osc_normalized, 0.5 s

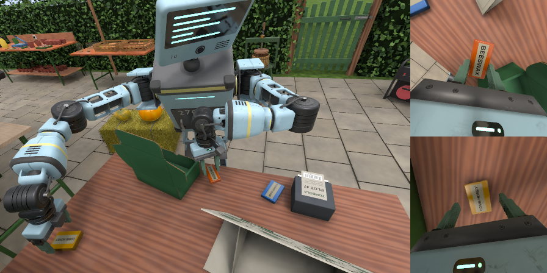R 644 -442 59, 1 -17 -99, -100 -6 0, 88. L 437 63 124, 11 6 -99, 35 -94 -1, 39. Base. Camera 915 105 657, -78 -8 -62, -4 100 -9

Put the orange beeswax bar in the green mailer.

[0.000, 0.000, 0.000, 0.000, 0.000, 0.000, -0.60, -0.156, -0.391, 0.082, -0.017, -0.029, -0.568, 0.32, 0.000, 0.000, 0.000]
